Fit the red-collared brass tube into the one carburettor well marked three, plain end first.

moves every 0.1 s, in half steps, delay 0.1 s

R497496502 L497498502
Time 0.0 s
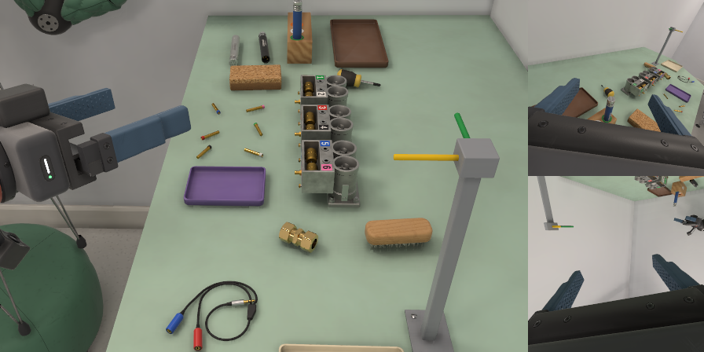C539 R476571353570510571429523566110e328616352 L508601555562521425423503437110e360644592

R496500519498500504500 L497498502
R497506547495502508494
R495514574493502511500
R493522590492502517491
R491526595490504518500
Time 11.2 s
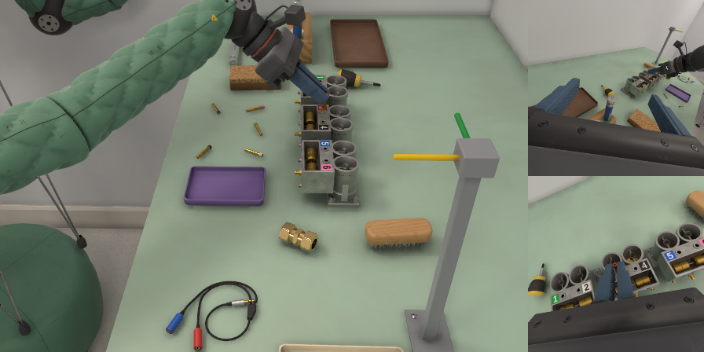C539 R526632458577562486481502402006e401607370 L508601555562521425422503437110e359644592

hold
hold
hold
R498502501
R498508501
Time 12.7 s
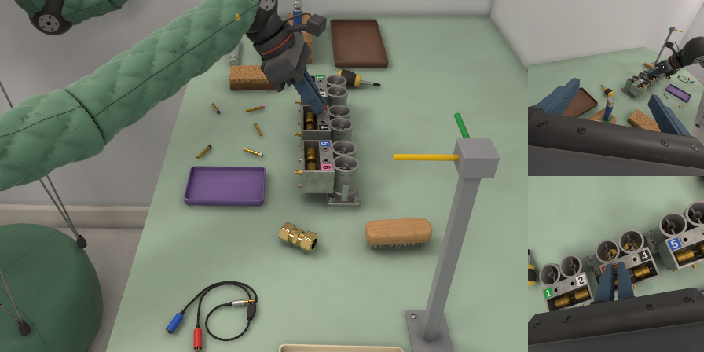C539 R525637459548587492481502402006e410603375 L508601555562521425423503437110e359644592

R501500502505500535500
R501500502507502533500
R501500502507500533500
R501502502506500532500
R501502502505500518500
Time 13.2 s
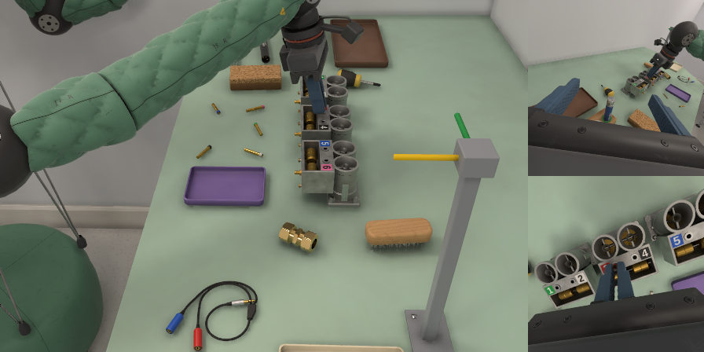C539 R524638459515599498480501402006e419601383 L508601555562521425423503437110e359644592

R500504500
hold
hold
hold
R501498502499500498518
hold
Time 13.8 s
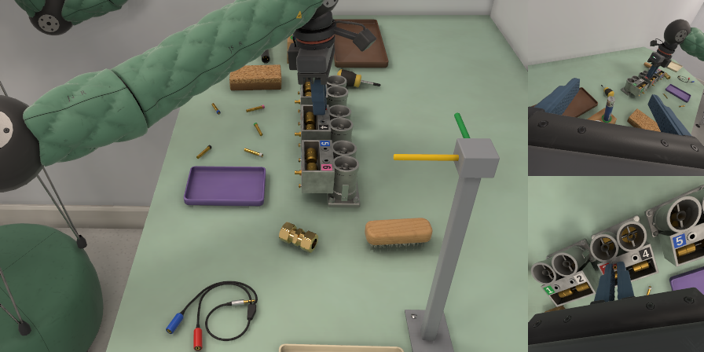C539 R524638459510599500480502402006e419601383 L508601555562521425423503437110e359644592

hold
R497498502
R494486502500500496507
R488464503497500488500
R479444504495500477507
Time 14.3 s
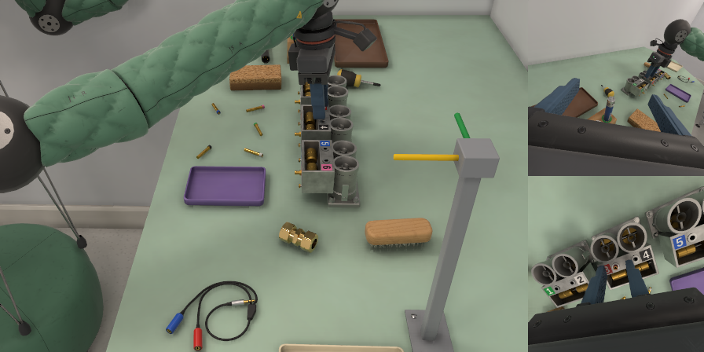C539 R525637459513599499480502402031e418600382 L508602555562521425422503437110e359644592

R468440506492500469500
R459444509493500467506
R453450511494500464500e470498464
R453456511493500467500e473498468
R459462509494500471500e479500478
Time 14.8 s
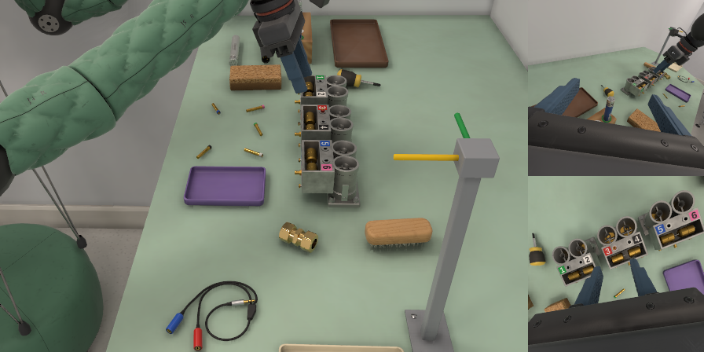C539 R515623460542591493481502402044e410599371 L508601555562521425422503437110e359644592

R472476508497500481500
R488486503
hold
hold
hold
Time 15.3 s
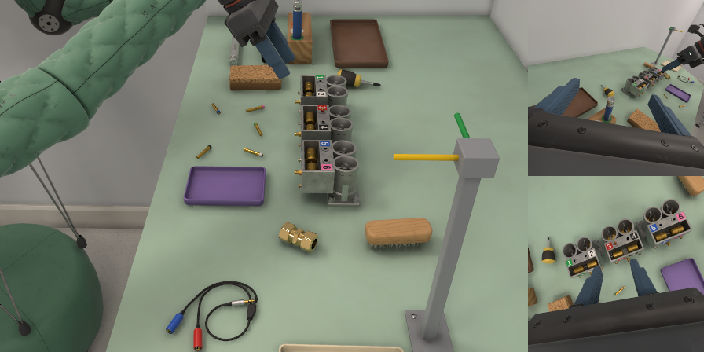C539 R510619461552585491481502402044e407599368 L508601555562521425422503437110e359644592

hold
hold
R495498503
hold
hold
hold
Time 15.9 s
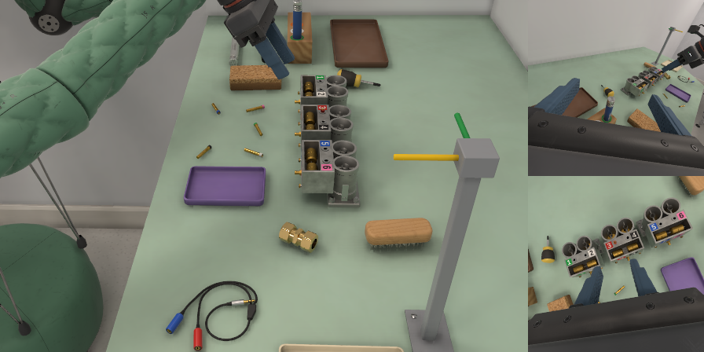C539 R510619462552585492481502402044e407599368 L508601555562521425422503437110e359644592

hold
hold
hold
hold
hold
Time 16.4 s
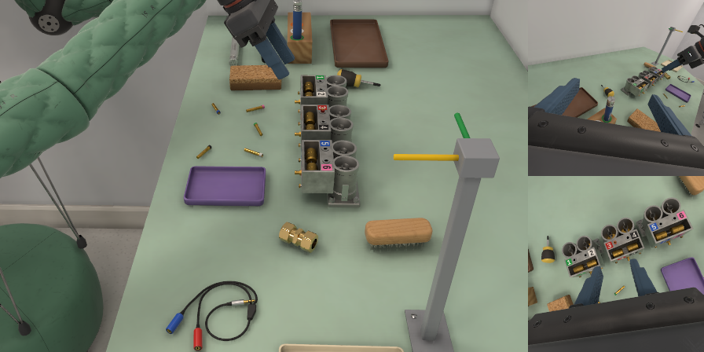C539 R510619462552585492481502402044e407599368 L508601555562521425423503437110e359644592

hold
hold
hold
hold
hold
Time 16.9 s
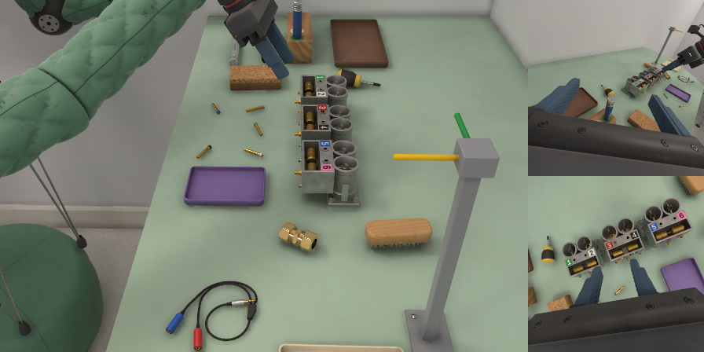C539 R510619462552585492481502402044e407599368 L508601555562521425423503437110e359644592

done
